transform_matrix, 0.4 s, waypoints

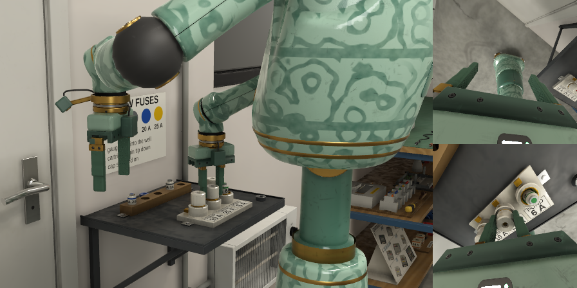R 288 -279 956, -1 -1 -100, -75 -66 1, 34. L 386 143 1096, 0 0 -100, 0 -100 0, 110. Base. Camera -5 1125 1369, 19 -96 -20, -98 -20 1
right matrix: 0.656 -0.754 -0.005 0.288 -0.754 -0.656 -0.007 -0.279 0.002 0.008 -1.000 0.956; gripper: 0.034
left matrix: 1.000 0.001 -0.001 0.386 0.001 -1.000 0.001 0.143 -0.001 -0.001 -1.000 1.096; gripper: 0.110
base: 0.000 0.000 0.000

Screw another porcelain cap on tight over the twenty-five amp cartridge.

right matrix: -0.251 -0.968 0.008 0.288 -0.968 0.251 -0.009 -0.275 0.007 -0.010 -1.000 0.955; gripper: 0.024
left matrix: 1.000 0.002 -0.001 0.386 0.002 -1.000 0.000 0.143 -0.001 0.000 -1.000 1.096
